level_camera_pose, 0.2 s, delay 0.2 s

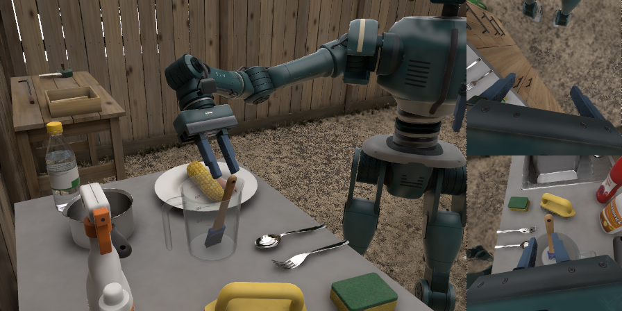R -13 313 631, 39 73 -56, -79 -4 -61, 30. L 514 252 704, 0 100 0, 96 0 -28, 110. Camera 502, 0 41 91, 100 -1 0
R497578408539573444421496439030 L629563426500600500596500472110

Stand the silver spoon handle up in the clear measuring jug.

R512575417527589463452479415030
